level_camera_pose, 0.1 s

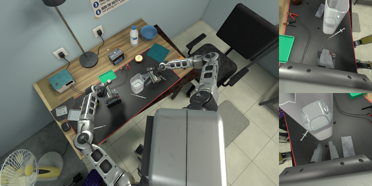R 54 977 441, -56 79 -26, -41 1 91, 23. L -164 901 330, 50 83 26, 46 0 -89, 0. Base. Camera 1019, 0 94 34, 100 0 0
R513744360444579474459501591023 L459725333550583526546500411000 B500500500

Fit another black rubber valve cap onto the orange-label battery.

R512747360444579474459500591023
